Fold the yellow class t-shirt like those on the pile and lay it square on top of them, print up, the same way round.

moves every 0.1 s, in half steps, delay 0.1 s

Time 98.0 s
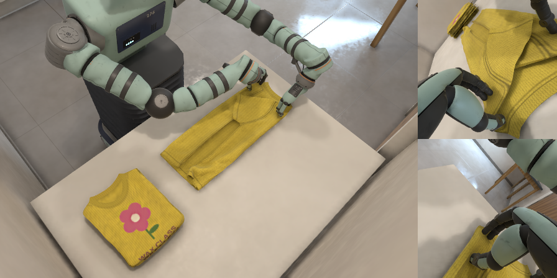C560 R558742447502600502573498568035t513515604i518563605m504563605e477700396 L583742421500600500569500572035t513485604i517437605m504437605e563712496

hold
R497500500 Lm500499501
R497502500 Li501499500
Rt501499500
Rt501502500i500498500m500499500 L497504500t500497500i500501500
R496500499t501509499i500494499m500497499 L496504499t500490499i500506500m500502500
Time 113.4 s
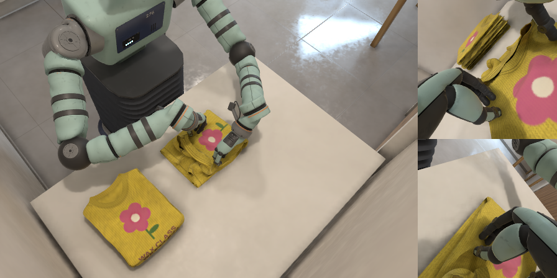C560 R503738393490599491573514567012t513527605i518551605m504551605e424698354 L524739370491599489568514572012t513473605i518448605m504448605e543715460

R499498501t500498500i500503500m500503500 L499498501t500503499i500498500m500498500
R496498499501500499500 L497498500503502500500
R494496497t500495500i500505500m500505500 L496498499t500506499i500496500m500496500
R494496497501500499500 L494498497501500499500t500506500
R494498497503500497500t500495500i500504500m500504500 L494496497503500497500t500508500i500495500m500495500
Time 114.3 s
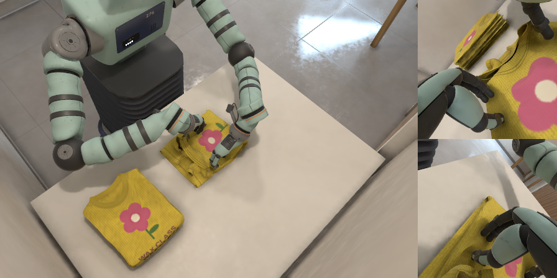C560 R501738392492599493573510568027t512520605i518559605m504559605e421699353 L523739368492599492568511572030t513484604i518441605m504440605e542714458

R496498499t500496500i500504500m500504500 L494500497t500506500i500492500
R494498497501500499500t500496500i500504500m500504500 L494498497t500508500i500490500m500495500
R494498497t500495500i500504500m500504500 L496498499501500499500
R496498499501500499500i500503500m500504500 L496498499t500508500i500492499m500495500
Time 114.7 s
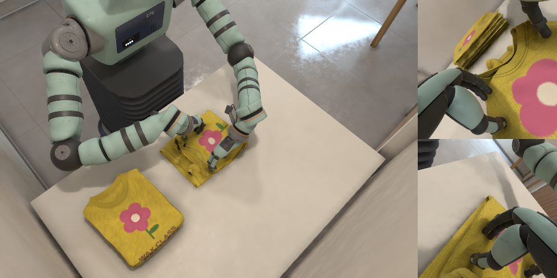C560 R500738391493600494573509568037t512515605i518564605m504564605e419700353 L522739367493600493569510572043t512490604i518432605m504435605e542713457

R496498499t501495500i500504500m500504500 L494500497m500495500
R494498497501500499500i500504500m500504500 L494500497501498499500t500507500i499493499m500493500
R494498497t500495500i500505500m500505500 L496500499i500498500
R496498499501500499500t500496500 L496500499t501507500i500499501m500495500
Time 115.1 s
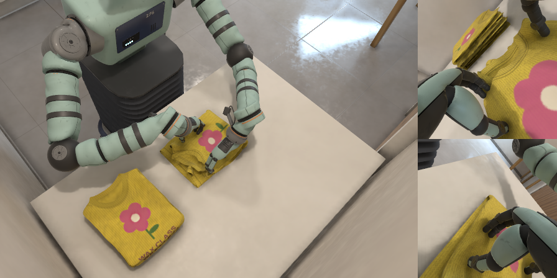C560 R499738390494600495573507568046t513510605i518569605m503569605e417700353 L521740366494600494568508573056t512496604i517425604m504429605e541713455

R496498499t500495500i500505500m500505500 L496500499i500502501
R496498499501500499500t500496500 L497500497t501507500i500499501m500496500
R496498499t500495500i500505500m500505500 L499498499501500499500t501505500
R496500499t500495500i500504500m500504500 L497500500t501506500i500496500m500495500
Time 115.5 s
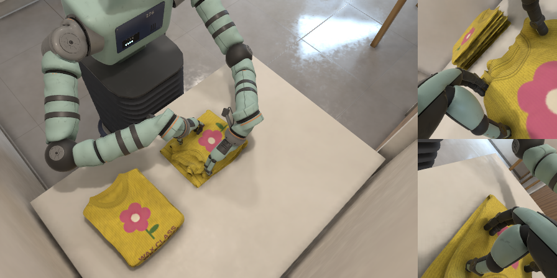C560 R498738389496600496573506568056t513505605i518574605m503574605e416700353 L520740365494600495568508573063t513501604i518424605m503425605e540712454

R496500496t500495500i500505500m500505500 L496500499
R496498496501500499500t500495500i500504500m500504500 L496498499t501506499i500495500m500495500
R496498499t500495500i500504500m500505500 L496500499
R496500499t500495500i500505500m500505500 L496500499t500506499i500495500m500495500
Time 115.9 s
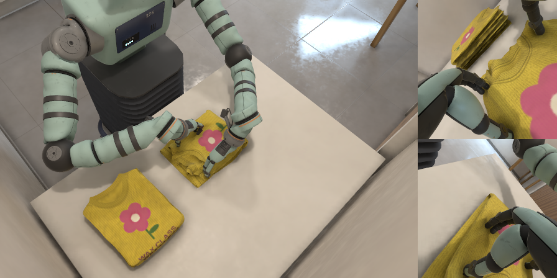C560 R497739388496600497573505568067t513499605i518579606m503579605e414701353 L519740364495600495568507573073t513506604i518420605m503420605e539711453

R496500499t500496500 L497498500
R496500499t500495499i500505499m500505500 L497498500t501505499i500496500m500495500
R496500499 L496500499
R496500499501500499500t500495499i500505499m500506500 L496500499t501504498i500496499m500495500
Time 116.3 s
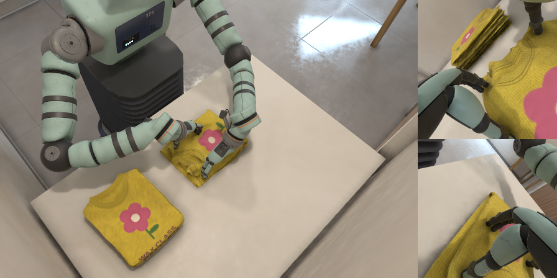C560 R496739387496600497573505568078t512494604i518585605m503584605e413701353 L518740363495600496568507573080t513511603i518414605m503415605e539711452

R496502499m500505500 L497498500500500500500
R496502499m500505500 L497498500t500501499m500497500
hold
Rm501503500 Lt501498500
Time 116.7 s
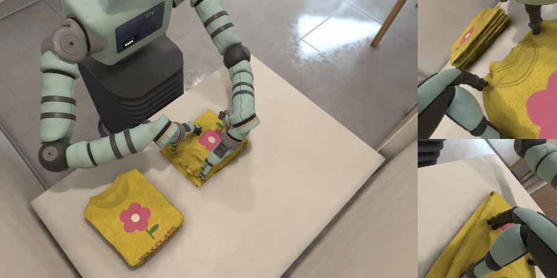C560 R495740386497600498573503568081t512490603i518589604m503590605e411701354 L518740363495600496568506573080t513514601i518412605m503411605e538711452

L500498503t501497500
L500500503t502496501
Rm500501500 Lt501495501
Lt499494501
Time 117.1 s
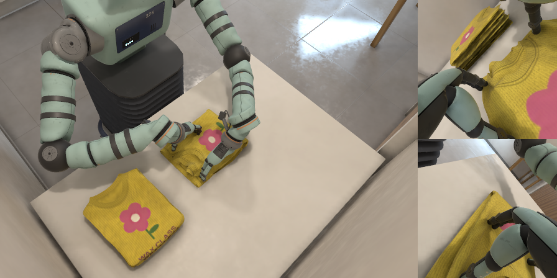C560 R495740386497600498573504568081t512490603i518589604m504591605e411701354 L518741363495600496568506573080t513513601i518412605m503411605e538711451

R500500503 Lt503494501
Rm499500500 Lt500494501
Lt503497501
Rm500499500 L499500501t499498500
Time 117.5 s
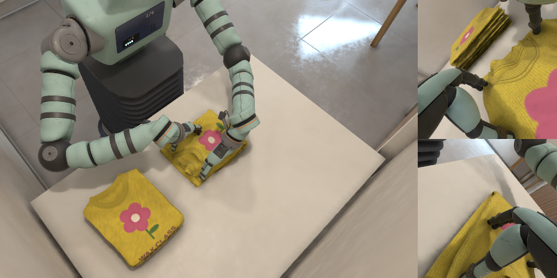C560 R495740387497600498573503568081t512490603i518589604m503590605e411701354 L518741363495600496568506573080t514508602i518412605m503411605e538711451

Lt502499500
Lt499498500
L500498503t502498501
Lt499497501
Lt502498501
Lt500498501
R499500501 Lt502498500
Ri499500500 Lt500498500
Rm500499500 Lt502498500
Lt502498501
Lt500498501
hold
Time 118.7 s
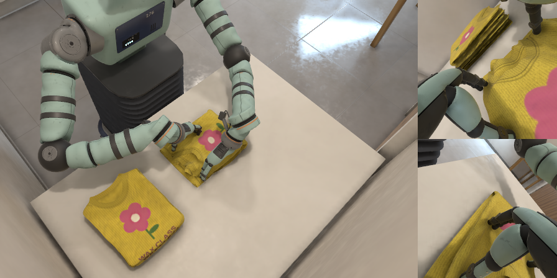C560 R495740387497600498573503568081t512490603i517589604m503590605e411702354 L518741363495600496568506573080t515508602i518412605m503411605e538711451

L499500501t501499500
Ri501500500 Lt502499500
Rm500498501
Lt502499500
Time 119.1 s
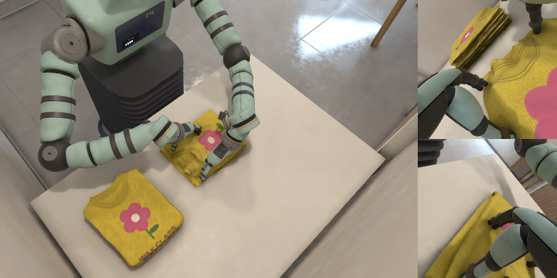C560 R495740387497600498573503568081t512490603i518589604m503590605e411702354 L518741363495600496568506573080t516508602i518412605m503411605e538710451

Ri500501500 Lt501499500
L499498504
hold
L499500501t500498500
L499500501
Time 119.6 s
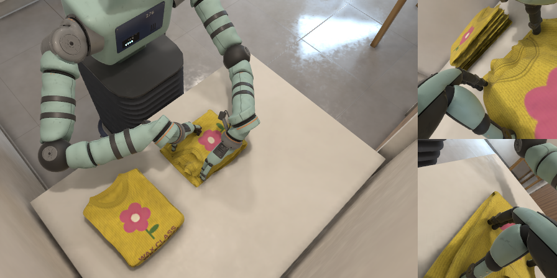C560 R495740387497600498573503568081t512490603i518590604m503590605e411702354 L518741363495600496568506573080t516508602i518412605m503411605e538711451

hold
Lt499499501
Lt499499501
hold
hold
R501500501 Lt499498500
Ri500499500 Lt498498500
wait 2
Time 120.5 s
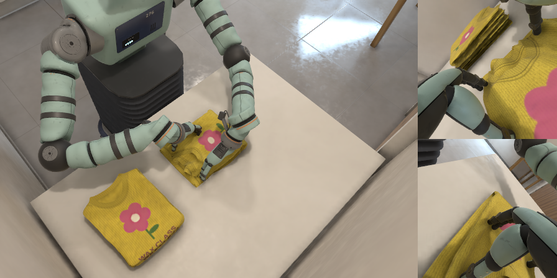C560 R495740387497600498573503568081t512490603i518589604m503590605e411702354 L518741363495600496568506573080t515507602i518412605m503411605e538711451

hold
hold
R499498501 Lt498499500
L500498503
hold
L500500503
Rm501498500
hold
R500500500 Lt498499500
Rm500499500
R500500503
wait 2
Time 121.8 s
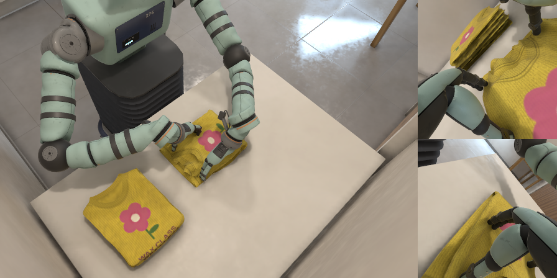C560 R495740387497600498573503568081t512490603i518589604m503589605e411702354 L518741363495600496568506573080t514507602i518412605m503411605e538711451

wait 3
Rm499500501
Ri500500499
Ri500499500
Ri500498500
Ri500499501
Ri500500501
Ri500501501
Ri500501500
hold
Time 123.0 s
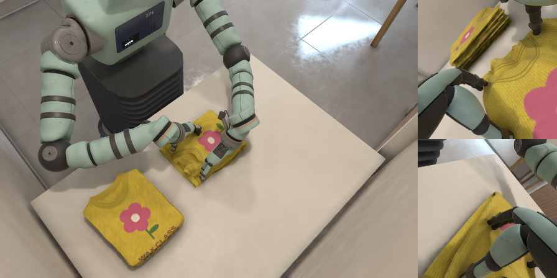C560 R495740387497600498573503568081t512490603i518589604m503589606e411702354 L518741363495600496568506573080t514507602i518412605m503411605e538711451

Rm500500499
hold
hold
hold
Ri500501500m500500501
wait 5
Ri500502499
hold
hold
Ri501503499
hold
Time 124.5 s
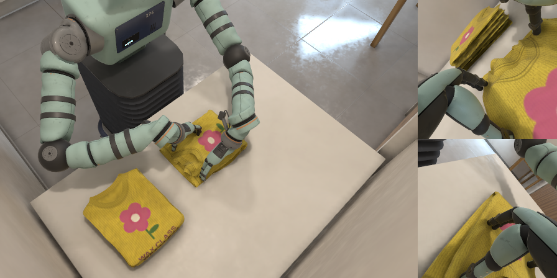C560 R495740387497600498573503568081t512490603i518588605m503590605e411702354 L518741363495600496568506573080t514507602i518412605m503411605e538711451

Ri501504499
hold
hold
Ri500501500
hold
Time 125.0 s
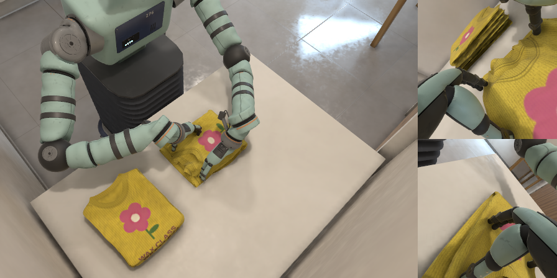C560 R495740387497600498573503568081t512490603i518591603m503590605e411702354 L518741363495600496568506573080t514507602i518412605m503411605e538711451

Ri499499500
hold
Ri499499500
hold
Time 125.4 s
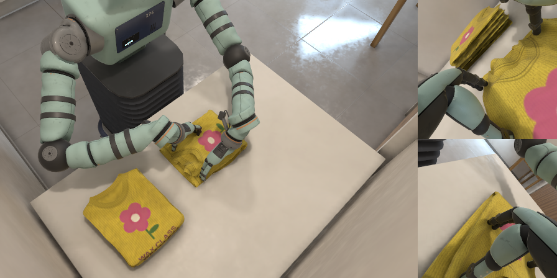C560 R495740387497600498573503568081t512489603i518588604m503590605e411702354 L518741363495600496568506573080t514507602i518412605m503411605e538711451

hold
Ri500503499
Ri501504499
hold
Ri501503499
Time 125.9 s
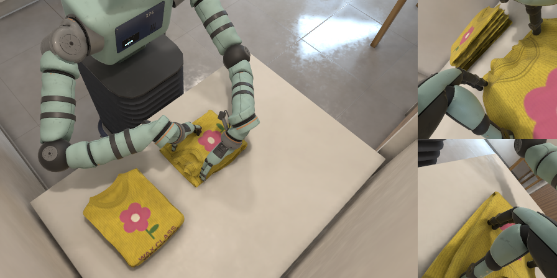C560 R495740387497600498573503568081t512489603i518589604m503590605e411702354 L518741363495600496568506573080t514507602i518412605m503411605e538711451

hold
hold
hold
Ri500499500 Lt498499500
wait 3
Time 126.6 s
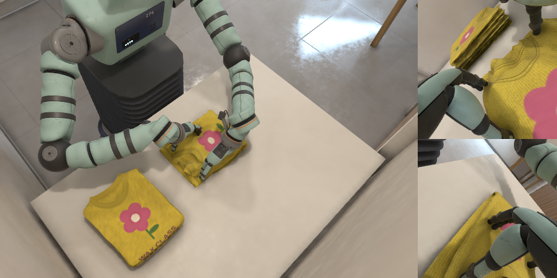C560 R495740387497600498573503568081t512489603i518590604m503590605e411702354 L518741363495600496568506573080t513507602i518412605m503411605e538711451

hold
Ri500499501
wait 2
R499492501t500501500i500496501 L500492503t498494502i500503500m500505500
R499484501t500511503i499489503m500496501 L500484503t498493502m500504500
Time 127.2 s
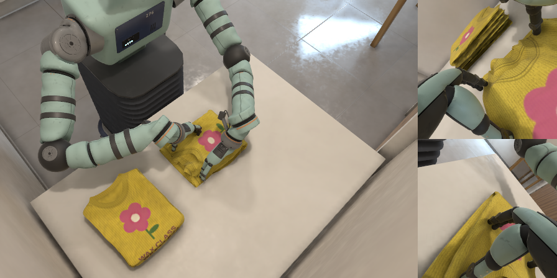C560 R495740387497600498573503568081t512489603i518590604m503590605e411702354 L518741363495600496568506573080t513507602i518412605m503411605e538711451

R501480501t501525504i499481503m500489501 L499480501
R500478503t501527503i499481502m500488500 L499478501499502499500t500498500i500498499
R499478504t500495499i500506499m500500499 L500478503t500503500
R500478503t500487498i501510498m500502499 L500478506500498500500t501504501i500497499m500501500
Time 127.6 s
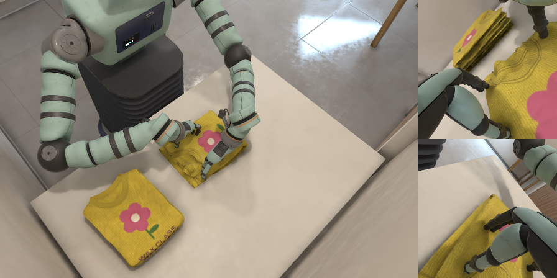C560 R495737386497600498573504568055t513509607i517572607m503581606e411699353 L518738363496600496569506573071t511501604i517418606m503414605e538709451

R501478501t499483497i501512498m500504499 L506476511500488500500t501504501
R501480501500500497500t500494498i500503499m500499500 L513474521501476499500t501500501i500499499m500503500
R501480499t500501500i500499500m500498500 L522472535503472500500t501499500i500498499
R503478497t500501500i500499500 L530470547503472500500t501498500i500496499m500503500
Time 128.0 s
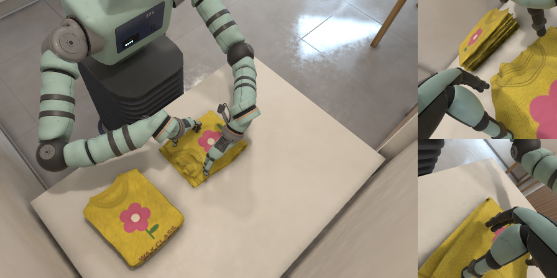C560 R496733386498600498573503568074t513496605i518583606m503583605e411697352 L519733365497600496562505579075t512505605i517419607m503415605e542709453

R504478496501498499500t500503500i500498500 L537472557503472497500t500498499i501497498m500502500
R505478494t500509501i500495501m500497500 L540472562504472498500t500497500m500503500
R507480493501500499500t500501500i500499500m500499500 L542474564503472500500
R507482493t500506500i500496500m500496500 L539478564503472500500t500497500i500498499m500503500
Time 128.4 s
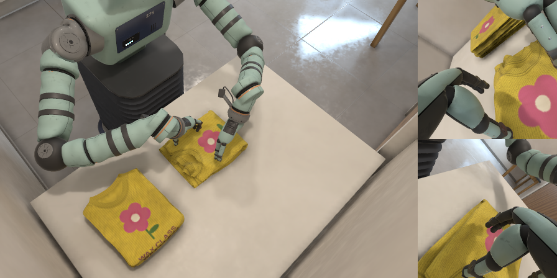C560 R496729385499600499573502569068t513500605i518580606m503581605e412695351 L527727376499600497543503590071t513502604i518419607m503419605e551710464

R507486493t500497499i500502499m500498500 L532484560504472498500t500498500
R507488493501500499500t500499500i500501500 L523488552504472498500t500498500i500495498
R508490494t500509500i500494500m500495500 L517492543503472500500t500487500i500502500m500505500e512504534
R510492495t500499500i500501500m500499500 L511496538500470500500t500499500i500497498m500502500
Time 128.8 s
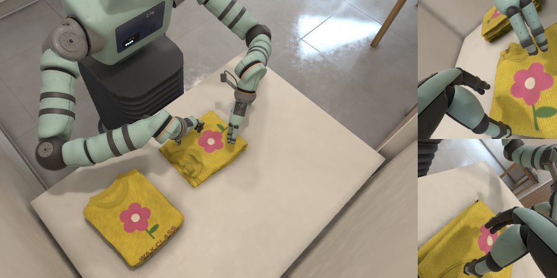C560 R498726383500600500573500569065t513501605i518579606m504578605e413693351 L534724388500600499522501597066t513500605i518420607m503421605e558709476

R513492495t500506500i500496500m500498500 L508498538500468500500i500502498
R514492497499498499500t500496499i500501499m500501500 L506498538501468501500t500499500i500494499m500501500
R517492497t500500499i500499500m500499500 L503498538501468501500t500502500i500493498m500500501
R520492496500498500500t500505500i500496500m500496500 L503498538500468500500i500498499m500501500
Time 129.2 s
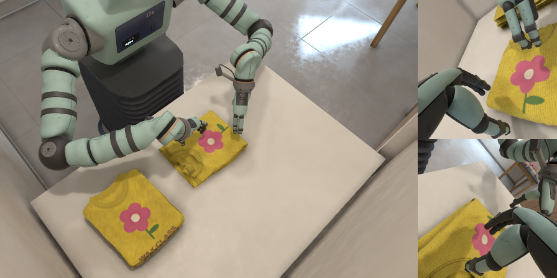C560 R501725381500600500572500569058t513506605i518576606m504576605e415693351 L537724397500600499499501600061t513497605i518422607m503424605e561710483

R521494498t500499500i500499500m500499500 L500496538500468500500t500502500i500505499
R523494499 L497496538501468499500t500498500i500501500
R525494499 L494498536500468500500t501487500i500501500m500504500
R527494498500498500500i500501500m499500500 L493498534500468500500t500499500i500496499m500501500
